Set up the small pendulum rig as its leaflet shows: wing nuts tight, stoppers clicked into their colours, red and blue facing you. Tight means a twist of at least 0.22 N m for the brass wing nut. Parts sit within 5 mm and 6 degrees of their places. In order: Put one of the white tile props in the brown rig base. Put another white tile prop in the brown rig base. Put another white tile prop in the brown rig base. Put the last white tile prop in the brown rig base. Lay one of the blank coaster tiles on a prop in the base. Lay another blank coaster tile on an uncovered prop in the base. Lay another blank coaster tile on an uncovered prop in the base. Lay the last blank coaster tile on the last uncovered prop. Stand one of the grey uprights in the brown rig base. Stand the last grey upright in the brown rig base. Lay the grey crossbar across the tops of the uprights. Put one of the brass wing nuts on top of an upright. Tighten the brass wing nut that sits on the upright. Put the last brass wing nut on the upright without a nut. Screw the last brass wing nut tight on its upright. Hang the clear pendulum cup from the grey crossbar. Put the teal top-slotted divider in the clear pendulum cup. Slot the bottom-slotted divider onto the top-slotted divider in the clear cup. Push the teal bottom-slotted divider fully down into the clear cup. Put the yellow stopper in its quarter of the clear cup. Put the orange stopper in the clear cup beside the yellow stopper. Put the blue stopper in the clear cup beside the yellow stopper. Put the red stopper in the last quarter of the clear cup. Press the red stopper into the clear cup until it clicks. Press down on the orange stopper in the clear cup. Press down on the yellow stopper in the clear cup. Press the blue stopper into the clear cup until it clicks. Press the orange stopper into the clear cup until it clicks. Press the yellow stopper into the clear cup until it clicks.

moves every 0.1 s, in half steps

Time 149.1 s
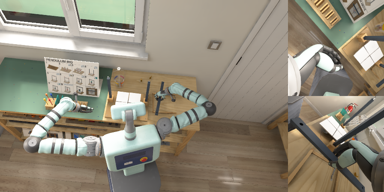C558 R552843462500600501402500521018t513523604i520554605m505553605e621780405 L428820420592538512540409485015t512475604i520447605m505447605e367782342

R503394493498530500500 L500460500514520526500
R497392494500528500500 L502458502514520526500
R493392497500528500500 L504456499516522526500
R488392500498528500500 L504456499516522526500
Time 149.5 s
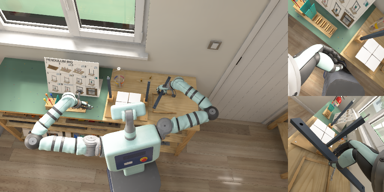C558 R552820461500600501409500542018t513523604i520554605m505553605e623780399 L428811420583555503553422468015t512475604i520447605m505447605e366783348

R482394499498528500500 L502456498514522526500
R474396502500528500500t499509498 L502458498514522526500
R468398503500528502500 L504456499516522526500
R460400504500530502500 L504456499516522524500
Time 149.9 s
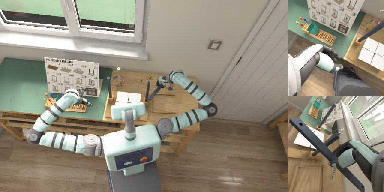C558 R547797462500600500420500561018t512523604i520554605m505554605e620776405 L428803420570571497561439450015t512475604i520447605m505447605e366783356

R454404503500532500500 L504456497514520524500
R444408504500534500500e452448560 L504456497514520526500
R434416506500534500500e443438555 L504456497516522526500
R424428505502536500500 L503456495516522526500
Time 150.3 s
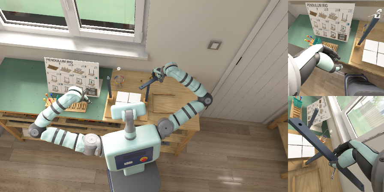C558 R535777463500600500438500579018t512523604i520554605m505554605e610765418 L428794420554584496562458434015t512475604i520447605m505447605e368779362

R416444506502536500500 L501458496514522526500
R410460507500536502500 L504458497514522526500e511476519
R408476505500538502500 L506460497516520526500e512474512
R408492505502538502500 L505460495516520526500e512476510
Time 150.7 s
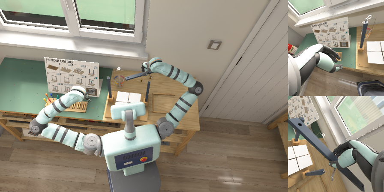C558 R515768465500600499463501593018t512523604i520554605m505554605e591752427 L428785420535594499556478420015t512475604i520447605m505447605e370773366

R408508505502538502500 L503460495516522526500e511476504
R410526505502538500500 L504460497516522526500
R412542505502536500500 L505462495514522526500
R420558506500536502500 L505464495514522526500e508482503
